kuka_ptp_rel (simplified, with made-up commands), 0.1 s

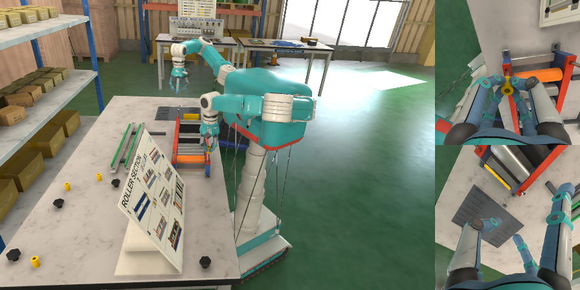R joints 91 117 -73 133 -65 91 -110, 275 -420 1068, 1 0 -100, 84 -54 1, 32, tips 0 -23 123, 92 0 112, 0 23 123, -94 0 111. L joints 103 47 -88 109 -75 77 87, 405 109 985, 0 0 -100, 99 13 0, 12, tips 0 12 123, 13 0 123, 0 -13 123, -13 0 123. Torso joints 424. Base. Camera 976 961 1586, -51 -70 -49, -83 56 6

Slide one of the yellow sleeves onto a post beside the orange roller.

R: GRIP(32.3)
L: PTP_REL {A1 -0.50, A2 -0.24, A3 -0.33, A4 0.15, A5 -0.66, A6 -0.49, A7 0.27}
L: GRIP(0.0)
